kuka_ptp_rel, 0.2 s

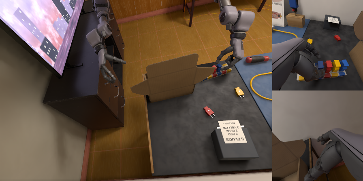R joints -28 17 128 31 -34 50, 406 -228 185, 40 75 -53, 89 -46 3, 96, tips 15 -12 123, 26 105 124, 5 106 125, -16 106 122, -40 102 103. L joints -23 25 112 38 -43 39, 386 293 66, 13 -63 -76, -93 -35 14, 19, tips 15 -23 124, 23 -71 125, 5 -43 70, -11 -40 62, -27 -38 56. Torso joints 555. Base. Camera 870 -55 700, -53 -15 -83, 5 98 -20

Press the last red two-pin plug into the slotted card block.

R: PTP_REL {A1 0.08, A2 0.07, A3 -0.05, A4 0.01, A5 0.01, A6 0.05}
L: PTP_REL {A1 2.52, A2 0.59, A3 0.76, A4 2.14, A5 -3.76, A6 -4.87}
L: GRIP(17.6)
L: SET_index({index_x -0.4, index_y 2.0, index_z 0.2})
L: SET_middle({middle_x 0.0, middle_y -0.2, middle_z 2.7})
L: SET_ring({ring_x 0.2, ring_y -0.2, ring_z 0.9})
L: SET_little({little_x -0.3, little_y -0.1, little_z 1.0})
